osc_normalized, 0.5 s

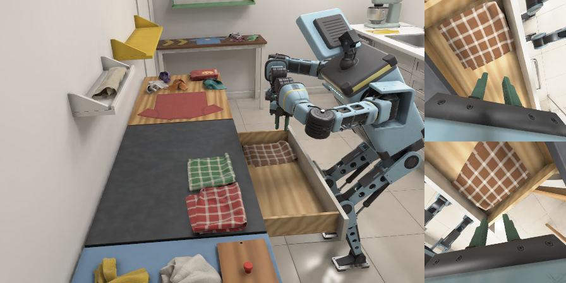R 441 -101 886, 1 -2 -100, 87 -50 2, 33. L 455 70 885, 0 0 -100, -82 57 0, 33. Base. Camera 860 1526 1600, -4 -88 -46, -100 7 -4

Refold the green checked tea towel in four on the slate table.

[0.000, 0.000, 0.000, 0.000, 0.000, 0.000, 0.41, 0.003, 0.000, 0.003, 0.000, 0.000, 0.000, 0.41, 0.153, 0.221, 0.000]
